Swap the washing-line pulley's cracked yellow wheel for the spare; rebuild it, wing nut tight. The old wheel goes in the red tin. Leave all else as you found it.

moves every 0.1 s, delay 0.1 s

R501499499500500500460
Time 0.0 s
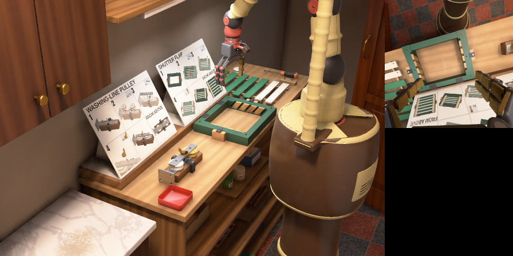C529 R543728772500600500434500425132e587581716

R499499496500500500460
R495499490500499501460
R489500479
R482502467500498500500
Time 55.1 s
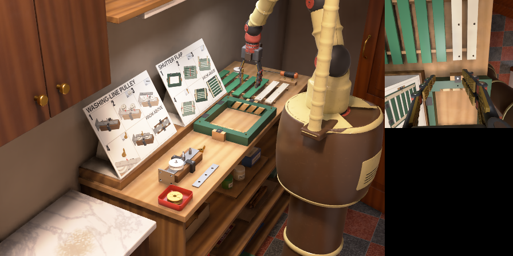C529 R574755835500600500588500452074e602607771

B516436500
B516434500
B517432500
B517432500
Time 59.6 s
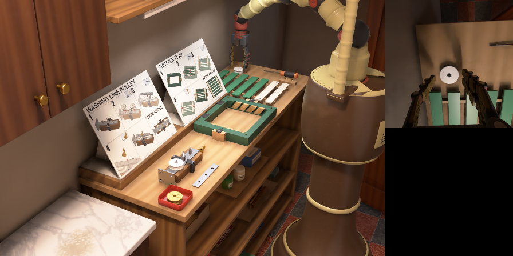C529 R566773934500600500588500452074e615650856

R501499498
hold
R501499498
R501503499
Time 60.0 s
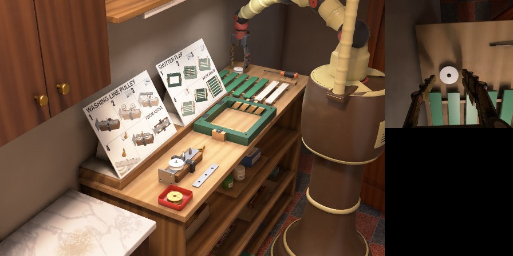C529 R566774934500600500588500452074e615650856

R502509499
R502512498
R501510499500500500462
R500506499
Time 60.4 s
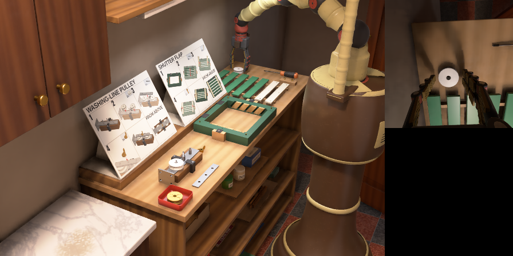C529 R566779934500600499588500452074e615654857

R500502498
R501500498
R501499498
hold
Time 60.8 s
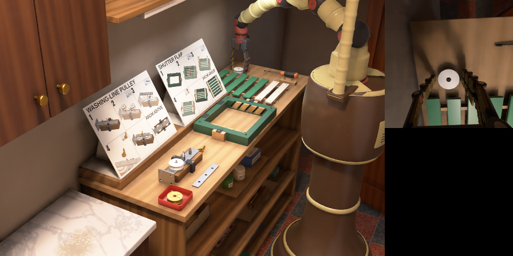C529 R566780934500600499588500452065e615655857

R500498498
hold
hold
hold
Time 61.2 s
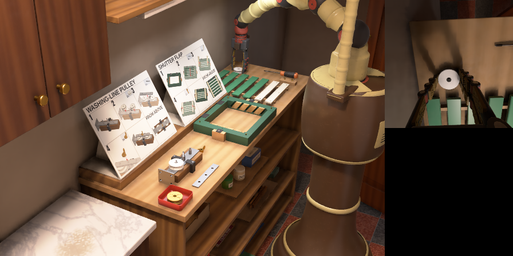C529 R566780934500600500588500452055e615655857

hold
R500491498
R501481498
R501465496
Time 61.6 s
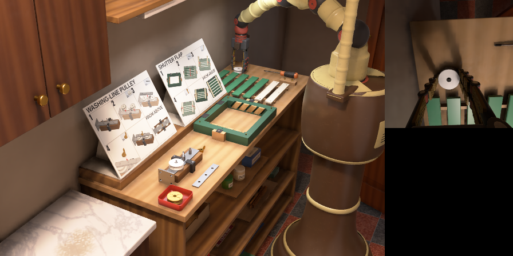C529 R566777934500600500588500452055e615652857

R502453491
R504451479
R506457467
R508472455
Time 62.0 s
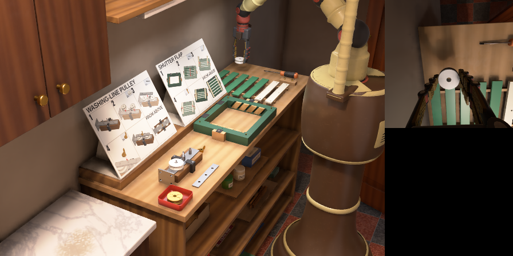C529 R568759926499600500588501452055e617632850

R509486448
R510497444
R510498444
R510498443
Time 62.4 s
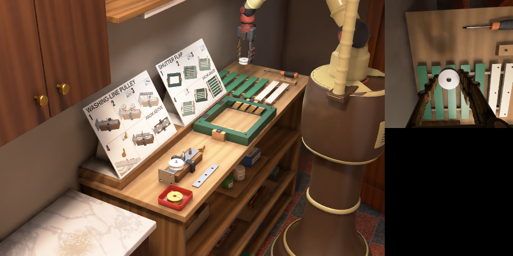C529 R572756903499600501588501452055e619616839

R510498443
R510498443
R510498444
R508498444
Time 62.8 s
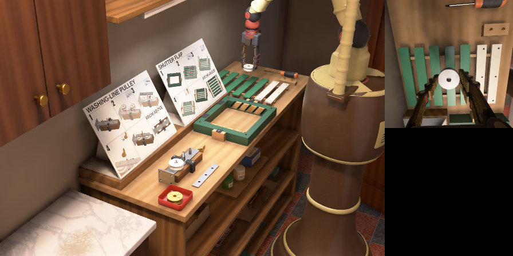C529 R577755879500600501588501452055e621605827

R505499443
R502499443
R499499444
R495498444
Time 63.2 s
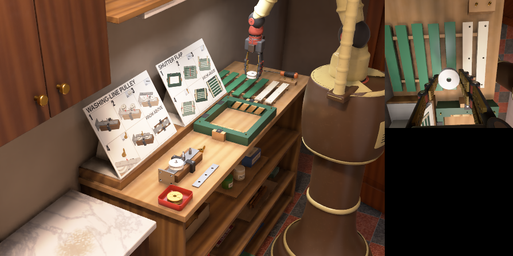C529 R578756855500600501588500452055e620599815

R492498445
R489499446
R486499446
R482498447
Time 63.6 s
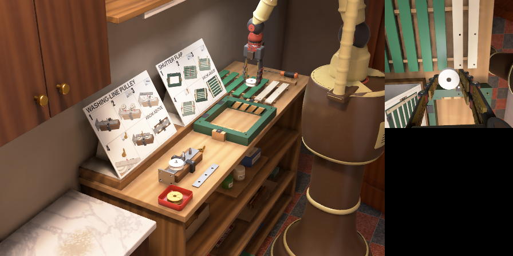C529 R573756831500600501588500452055e617595802

R479498448
R477499450
R475498451
R473498451
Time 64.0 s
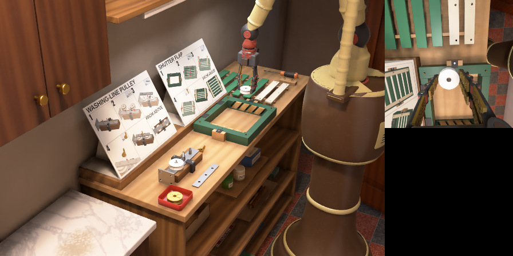C529 R564756809500600501588500452055e611595790

R473498451
R473498451
R473498451
R473498451
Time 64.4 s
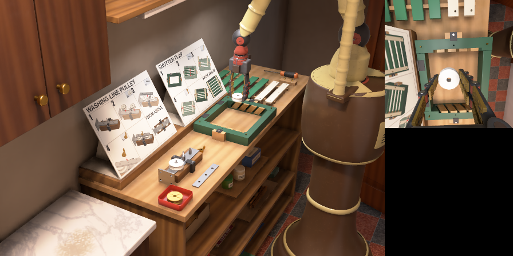C529 R552756788500600501588500452055e605596778

R473498451
R473499451
R472498451
R472498451
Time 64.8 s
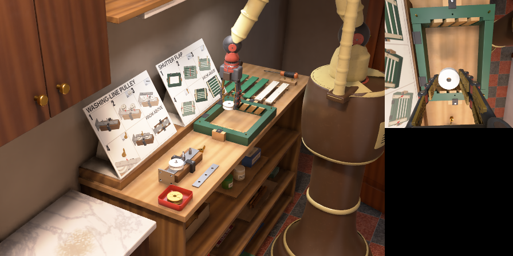C529 R541756767500600501588500452055e599599766

R472498451
R473498451
R473498450
R473497450
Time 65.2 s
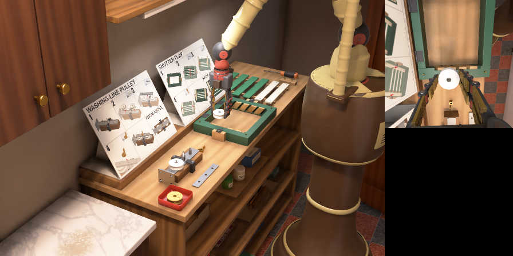C529 R529756746500600501588500452055e594604755

R474498451
R473498451
R473498451
R473497451
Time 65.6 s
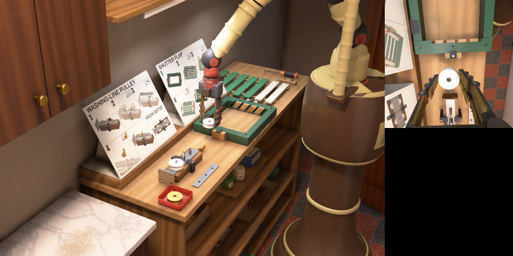C529 R517756724500600501588500452055e588610743

R474498451
R475498451
R475499453
R478501459
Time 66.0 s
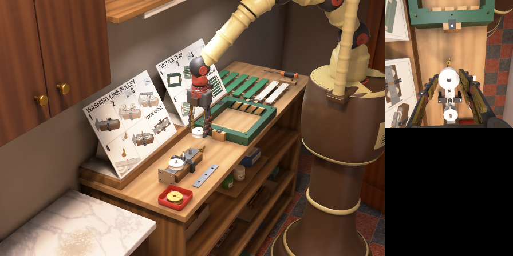C529 R506756703500600501588500452055e583620732

R483503467
R489504478
R495505488
R499504495
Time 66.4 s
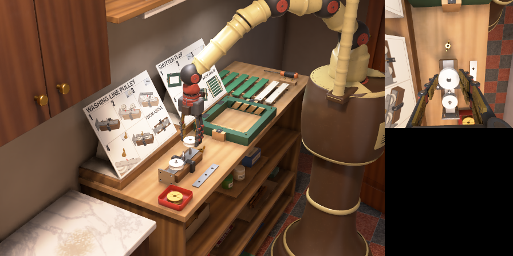C529 R500759692500600500588500452055e580628727

R500503499
R501500500
hold
hold
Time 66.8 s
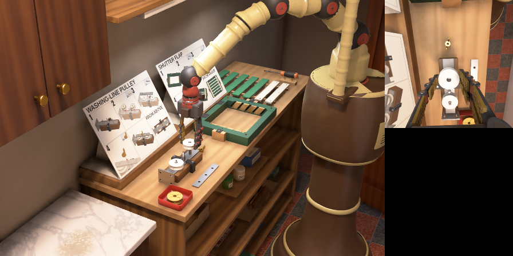C529 R500760692500600500588500452055e580629727

hold
hold
R502498502
hold
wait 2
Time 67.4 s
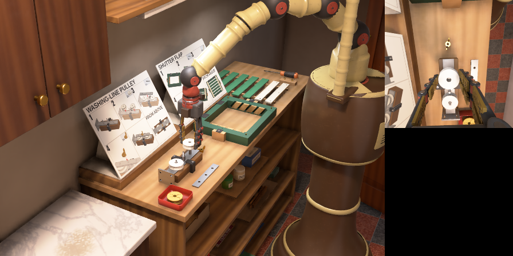C529 R500760692500600500588500452055e580629727

R502498501
R503499503
R504500504
R503501503
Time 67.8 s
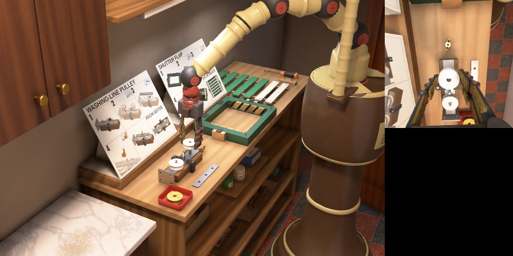C529 R500761693500600500588500452055e580628727

R502503501
R501504500
R501504500
R502503500
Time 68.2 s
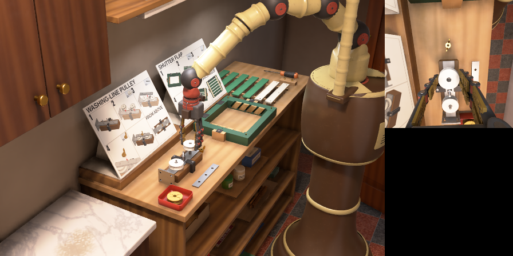C529 R500763693500600500588500452055e579630727

R502503501
R502504501
R502504500
R502506500
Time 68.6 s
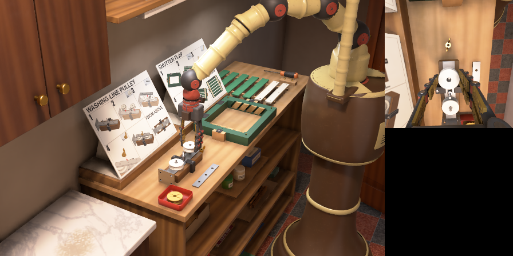C529 R500764693500600500588500452055e579631727

R502508500
R501499500
R502498500
hold
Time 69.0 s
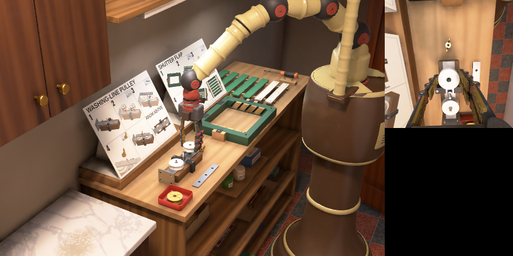C529 R500765693500600500588500452055e579632727

hold
hold
hold
R502498501
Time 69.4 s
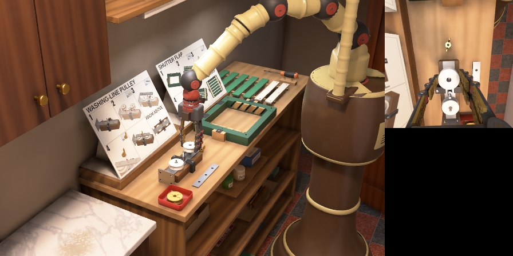C529 R500764693500600500588500452055e579631727

hold
R502499500
R502499500
R502500500
R502503500
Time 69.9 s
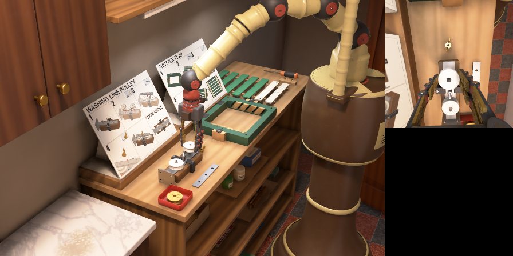C529 R500764693500600500588500452055e579631727

R502505500
R502507500
R501499500
hold
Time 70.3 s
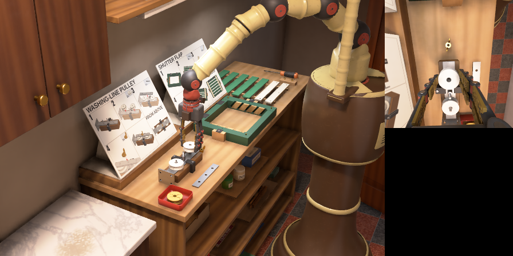C529 R500764694500600500588500452055e578632727

hold
hold
hold
hold
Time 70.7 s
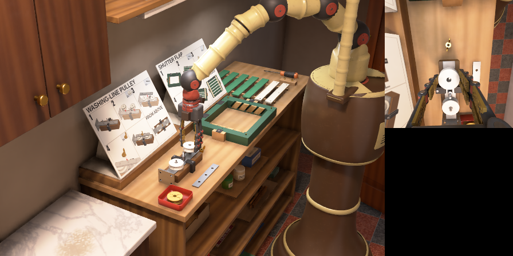C529 R500764693500600500588500452055e579631727

R503498500
R503499500
R503499499
R503499499
hold
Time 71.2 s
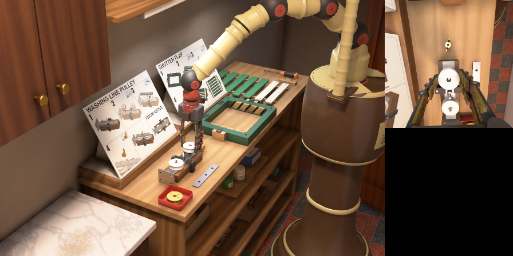C529 R501765693500600500588500452055e579631727

R502500500
R502502501
R502504501
R502504501
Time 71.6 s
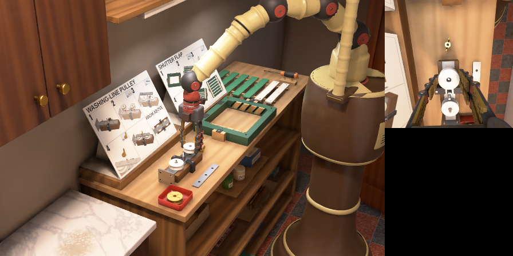C529 R501766693500600500588500452055e579632727

R502504501
R502504501
R502503501
R502502501
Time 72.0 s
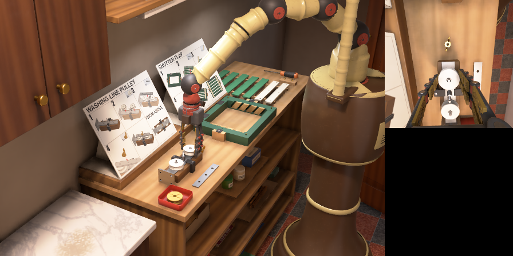C529 R500769693500600500588500452055e578634726

R502501501
R502501501
R502501501
R502501501
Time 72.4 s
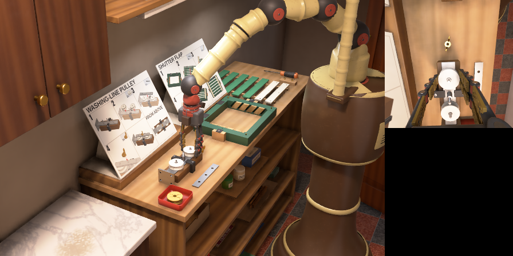C529 R500770693500600500588500452055e578635726

R502501501
hold
hold
R502500501500500500510
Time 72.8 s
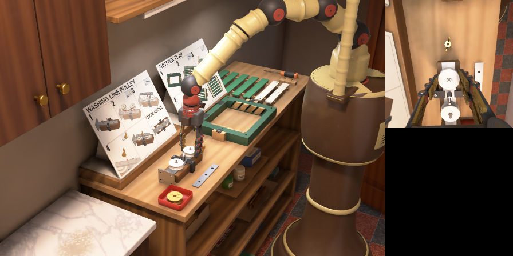C529 R500770693500600500588500452054e578635726

hold
R503499501
hold
hold
hold
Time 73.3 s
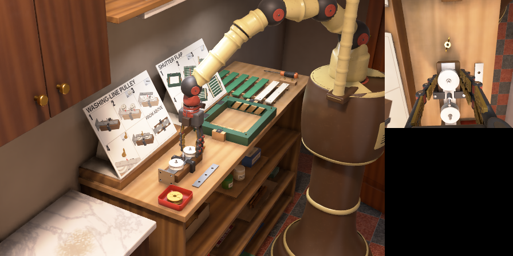C529 R501770693500600500588500452065e578635726

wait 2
R501498500
hold
R501498500
R501498500
hold
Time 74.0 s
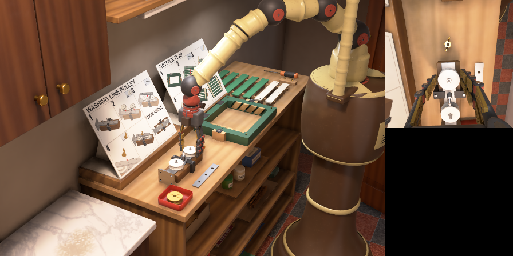C529 R500770693500600500588500452065e578635726

hold
R501491500
R502484499
R503477497
R507475493500500500479
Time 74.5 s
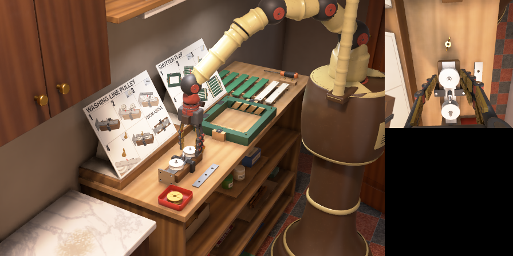C529 R500766693500600500588500452065e579631726

R514476480
R522483467
R526493459
R527503458
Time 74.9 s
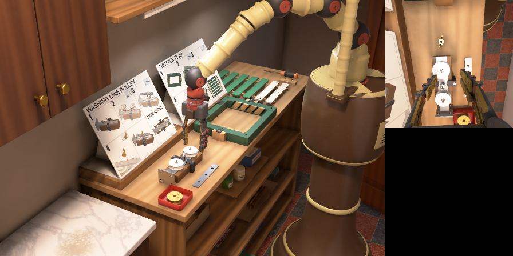C529 R507758683499600500588501452058e585626720

R524517465
R518527474
R511531486
R505528495
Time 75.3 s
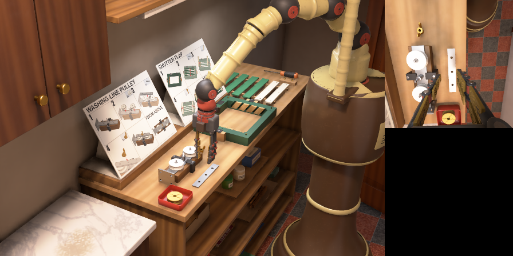C529 R516767669500600501588500452044e586633713

R502520499
R502512500
R501505500
R502503500
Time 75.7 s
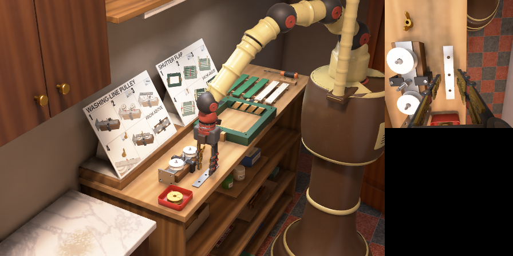C529 R516776668500600500588500452044e585637712

hold
hold
hold
R502502500
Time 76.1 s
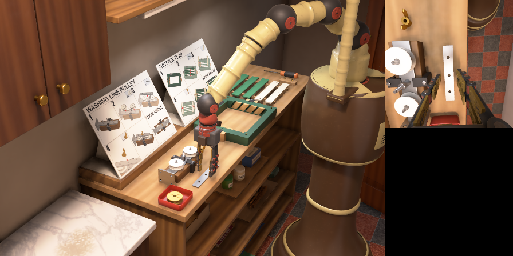C529 R516777668500600500588500452044e584638711

R502505500
R502507500
R501505500500500500468
R502503500
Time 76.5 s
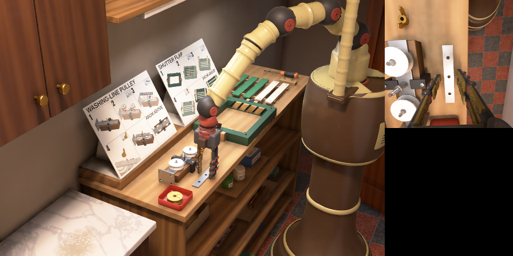C529 R516780668500600500588500452044e584641711

R502501500
hold
hold
hold
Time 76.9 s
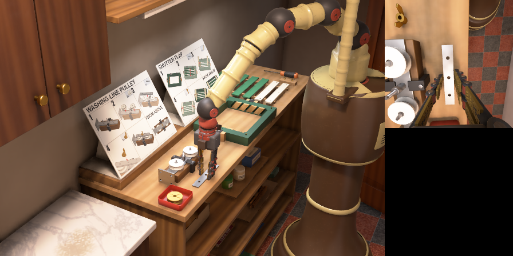C529 R516781668500600500588500452028e584641711

hold
R501492500
R501483500
R500469501
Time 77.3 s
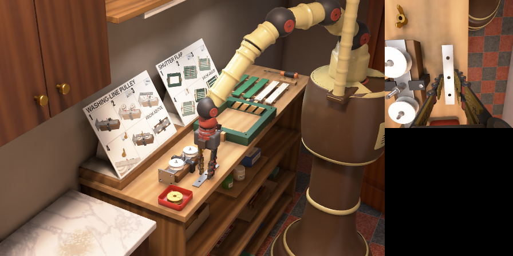C529 R516778668500600500588500452028e584639711

R499458503
R491452506
R482454511
R470468518
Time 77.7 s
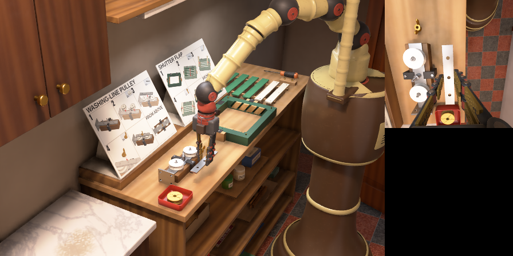C529 R512760670500600500588500452028e586628715

R463483522
R465495521
R472499517
R483501512
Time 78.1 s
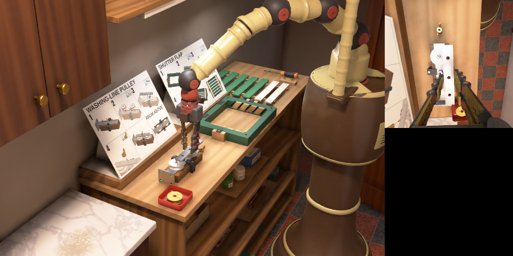C529 R497758679501600500588499452028e579634720

R491501507
R497502504
R499501502
R500500501
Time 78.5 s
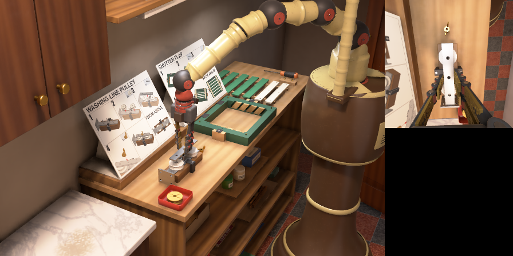C529 R494759681500600500588500452028e577637721

hold
hold
hold
hold
hold
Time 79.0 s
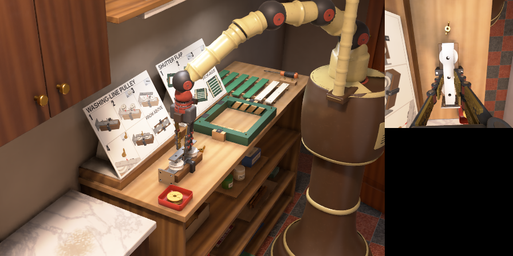C529 R493759681500600500588500452028e577637721

R503497500
hold
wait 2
R502498500
R502501500
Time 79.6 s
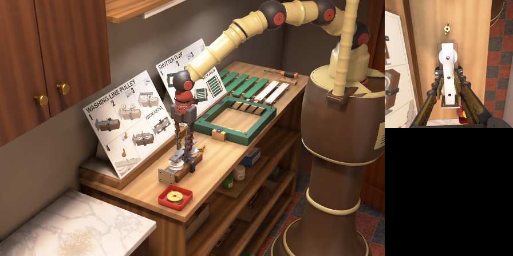C529 R494760681500600500588500452028e577637721

R502503500
R502503501
R502503501
R502503500
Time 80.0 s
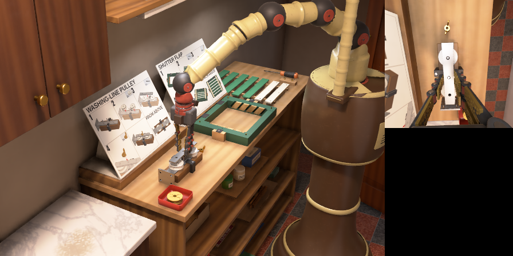C529 R494762681500600500588500452028e577639721

R502503500
R502502500
R502502501
R502501501
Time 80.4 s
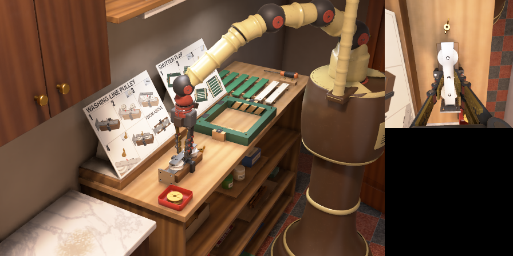C529 R494764681500600500588500452028e576640721

R502500501
R502500500
R502500500
hold
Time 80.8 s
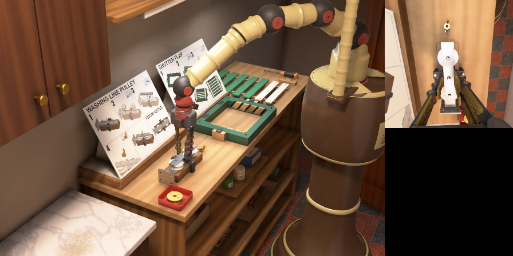C529 R494765681500600500588500452028e576641721

hold
R502500500500500500510
R502499500500500500509
hold
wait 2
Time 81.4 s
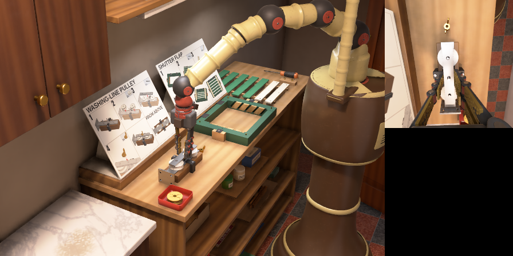C529 R494765681500600500588500452028e576641720

hold
R502497501
hold
hold
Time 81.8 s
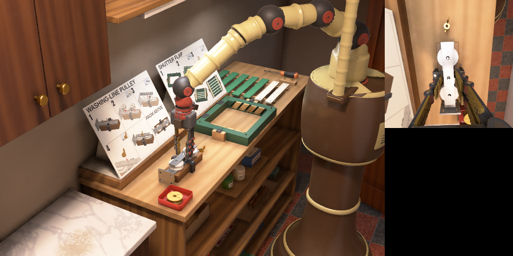C529 R494765681500600500588500452037e576641721

hold
hold
R502492500
R503485503500500500507
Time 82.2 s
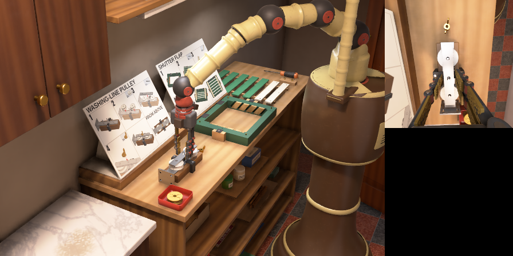C529 R494765681500600500588500452037e576640721

R509480513500501500500
R516481525500503500500
R522486535500504500500
R525493542500504500500
